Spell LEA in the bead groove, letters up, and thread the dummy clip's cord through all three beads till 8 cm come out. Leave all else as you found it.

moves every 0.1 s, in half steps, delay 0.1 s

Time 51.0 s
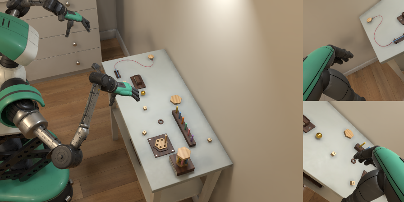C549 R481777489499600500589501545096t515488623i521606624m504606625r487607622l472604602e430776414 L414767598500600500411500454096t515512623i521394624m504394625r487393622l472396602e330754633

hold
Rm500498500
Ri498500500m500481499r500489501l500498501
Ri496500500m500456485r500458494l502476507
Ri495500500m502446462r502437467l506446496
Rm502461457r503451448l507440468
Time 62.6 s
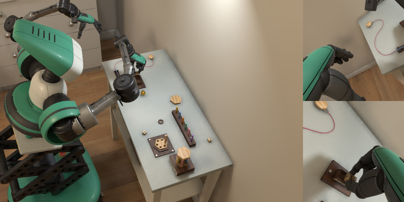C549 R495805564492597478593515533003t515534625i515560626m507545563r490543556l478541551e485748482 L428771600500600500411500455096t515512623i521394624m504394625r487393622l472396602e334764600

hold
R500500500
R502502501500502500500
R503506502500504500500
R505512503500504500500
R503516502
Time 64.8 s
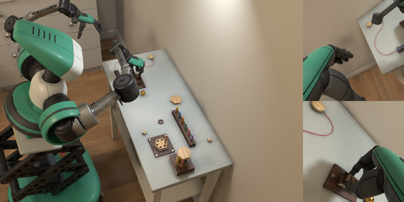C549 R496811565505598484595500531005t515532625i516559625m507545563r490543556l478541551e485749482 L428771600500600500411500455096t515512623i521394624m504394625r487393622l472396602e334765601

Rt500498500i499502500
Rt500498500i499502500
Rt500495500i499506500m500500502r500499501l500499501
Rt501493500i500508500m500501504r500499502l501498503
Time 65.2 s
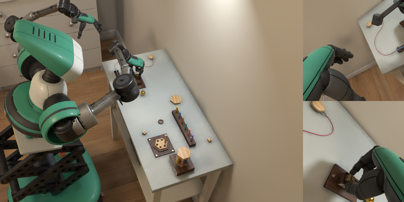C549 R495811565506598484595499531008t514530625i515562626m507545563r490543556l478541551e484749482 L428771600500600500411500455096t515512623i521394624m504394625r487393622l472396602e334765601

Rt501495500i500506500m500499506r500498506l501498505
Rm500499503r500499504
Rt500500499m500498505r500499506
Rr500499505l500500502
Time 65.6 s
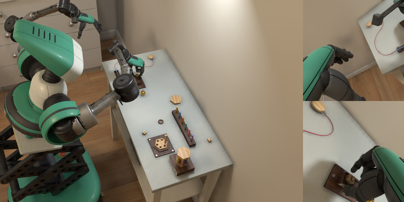C549 R495811565506598484595499531017t515524625i515569626m507544569r490541561l479539556e484749482 L428771600500600500411500455096t515512623i521394624m504394625r487393622l472396602e334765601

R501496498m500499504r500499503
R497484493r500500502l500500502
R491472487m500501502
R481462469504492500500l500500502
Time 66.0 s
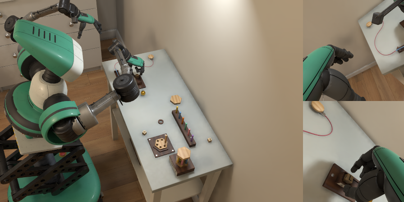C549 R495809565506598484595499531016t515524624i515569626m507543573r490540565l478539558e485748482 L428772600500600500411500455096t515512623i521394624m504394625r487393622l472396602e334765601

R471462449508480503500e528468433
R463468432514466509500e539472400
R458480424516456512500
R459500430516456512500
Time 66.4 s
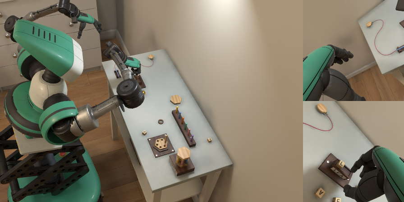C549 R489803554505600492588499547017t515524624i515569626m507544574r490540566l478539559e490743469 L428771600500600500411500455096t515512623i521394624m504394625r487393622l472396602e334765601

R467520444511464509500
R479530466506478506500
R490530482502490504500
R497520493
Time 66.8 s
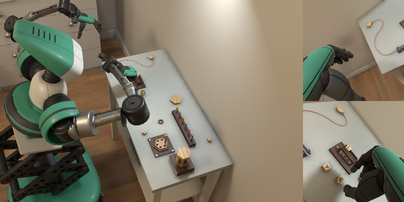C549 R483805545501600500577499564017t515524624i515569626m507544574r490540566l478539559e496746451 L428771600500600500411500455096t515512623i521394624m504394625r487393622l472396602e334765601

hold
hold
hold
R502512504
R505526508
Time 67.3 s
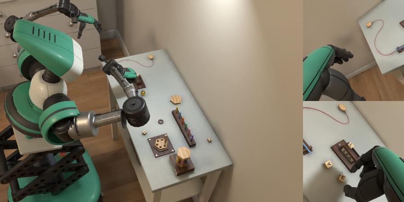C549 R482808544500600500576500565017t515524624i515569626m507544574r490540566l478539559e496747450 L428771600500600500411500455096t515512623i521394624m504394625r487393622l472396602e334765601

R505538510e503512511
R505540508
R504534505
R502526501
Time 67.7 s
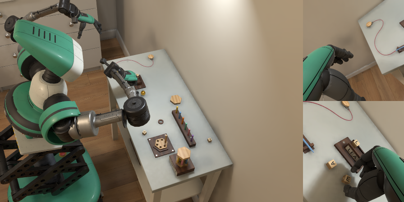C549 R483815546500600500576500565017t515524624i515569626m507544574r490540566l478539559e497750452 L428772600500600500411500455096t515512623i521394624m504394625r487393622l472396602e334765601

hold
R498504499
hold
hold
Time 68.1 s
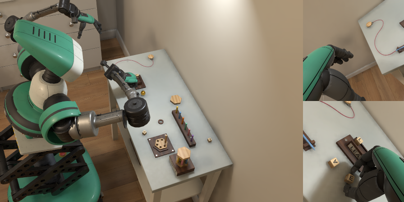C549 R484819546500600500576500565017t515524624i515569626m507544574r490540566l478539559e497752453 L428771600500600500411500455096t515512623i521394624m504394625r487393622l472396602e334765601

Rt500502500i500496499
Rt500504501i500494500
Rt500504500
Rt500505500i500495500
Rt500505500i501494500
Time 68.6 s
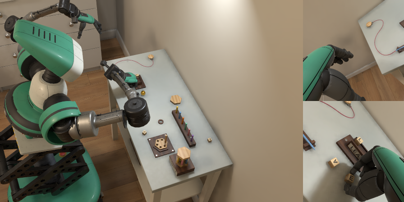C549 R483819546500600500576500565011t515528624i515564626m507544574r490540566l478539559e497752453 L428771600500600500411500455096t515512623i521394624m504394625r487393622l472396602e334765601

Rt500504500i501494500
Rt500504500i501494500
Rt500503499i500497499
Rt501507498i501493497m500500498r500500498l501500499
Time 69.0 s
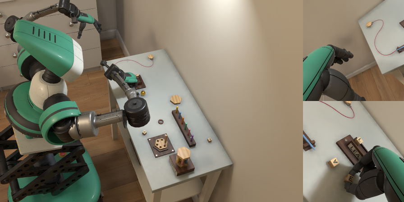C549 R484818546501600500576500565005t515531625i516559626m507544574r490540566l478539559e497752453 L428771600500600500411500455096t515512623i521394624m504394625r487393622l472396602e334765601

Rt501509497i501491496m500500497r500500497l501501497
Ri501492497m500500497r500500497
Rt500510498i501491498m500500497r500500497l501500497
Rm500500497r500500497l500500498
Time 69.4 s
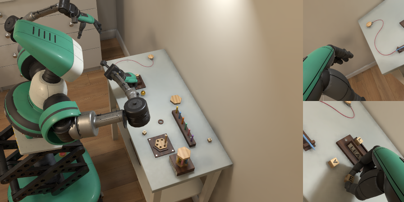C549 R484819546500600500576500565004t515532624i516558625m507544571r490540563l479540557e497752453 L428771600500600500411500455096t515512623i521394624m504394625r487393622l472396602e334765601

Rm500500497r500500497l500500498
hold
R500496500t501509497m500500497r500501497l500501498
R501480503
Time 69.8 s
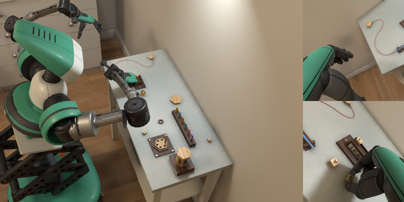C549 R483818546500600500576500565004t515532625i516559626m507544568r490540560l479540554e497752453 L428771600500600500411500455096t515512623i521394624m504394625r487393622l472396602e334765601

R507456507499502502500m500500497r500501497l500501498
R520432517497518505500e489468517
R532422532495536511500m500500497r499501498l500501498e483462539
R546442550496548514500
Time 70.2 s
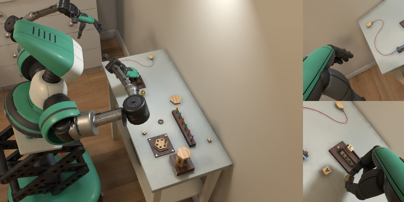C549 R486808549498600499581502559004t515532624i516559626m507544565r490541557l478541552e496748453 L428771600500600500411500455096t515512623i521394624m504394625r487393622l472396602e334765601

R557474559496548514500
R549504550496534510500
R534516533500518504500
R515514514
